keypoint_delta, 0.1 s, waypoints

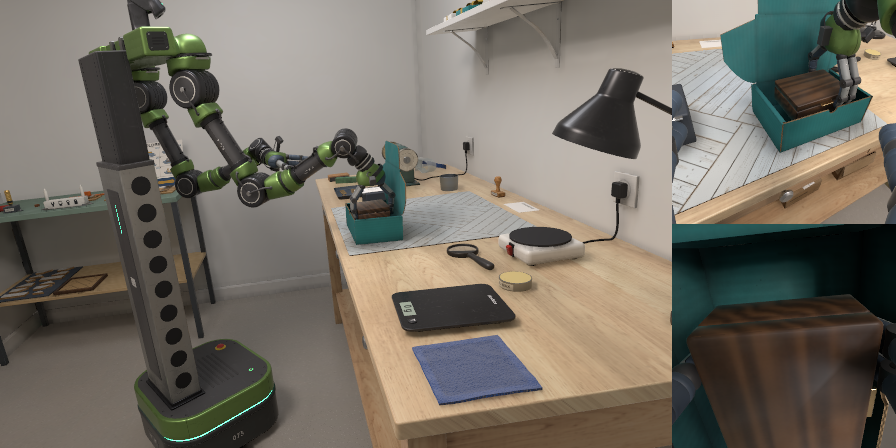R 81 380 1417, 0 100 0, -99 0 -10, 94, tips 0 -54 145, 12 57 147, -12 56 147. L -137 247 1625, 89 24 -40, -41 0 -91, 126, tips 0 75 145, 12 -74 147, -12 -74 147. Base. Camera 1323, -3 28 96, 99 10 0

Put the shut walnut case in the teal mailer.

R499539500486500498515500502t500531498i500474500m500473500 L501499500499502500499503500 B500500500
